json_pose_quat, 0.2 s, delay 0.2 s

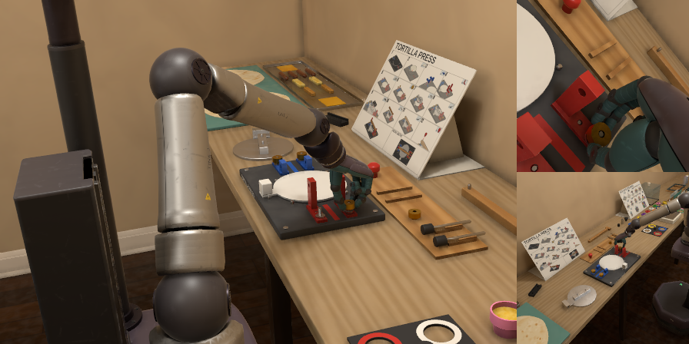R 465 401 47, -2 0 -100, 95 32 -2, 19, tips 15 30 124, 24 64 125, 6 64 125, -10 40 63, -21 39 57. Base. Camera -12 -822 682, 20 90 -39, 97 -25 -7
{"arm": {"position": [0.465, 0.401, 0.047], "rotation": [0.008, -0.582, -0.813, 0.005], "gripper": 0.019, "thumb": [0.015, 0.030, 0.124], "index": [0.024, 0.064, 0.125], "middle": [0.006, 0.064, 0.125], "ring": [-0.010, 0.040, 0.063], "little": [-0.021, 0.039, 0.057]}, "base": [0.000, 0.000, 0.000]}

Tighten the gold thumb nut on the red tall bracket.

{"arm": {"position": [0.466, 0.401, 0.049], "rotation": [0.003, -0.874, -0.487, 0.003], "gripper": 0.004, "thumb": [0.018, 0.054, 0.116], "index": [0.022, 0.053, 0.122], "middle": [0.005, 0.050, 0.119], "ring": [-0.010, 0.040, 0.059], "little": [-0.020, 0.040, 0.054]}}
